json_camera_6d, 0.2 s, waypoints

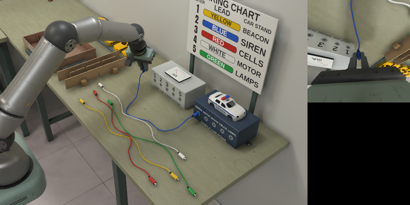R -42 -154 1501, 15 51 85, -92 -24 30, 12. Camera 919, 0 -78 -62
{"arm": {"position": [-0.042, -0.154, 1.501], "rotation": [-0.351, 0.830, -0.434, -0.925, -0.235, 0.299], "gripper": 0.012}}

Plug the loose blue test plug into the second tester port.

{"arm": {"position": [-0.033, -0.135, 1.474], "rotation": [-0.488, 0.783, -0.386, -0.849, -0.324, 0.417], "gripper": 0.000}}
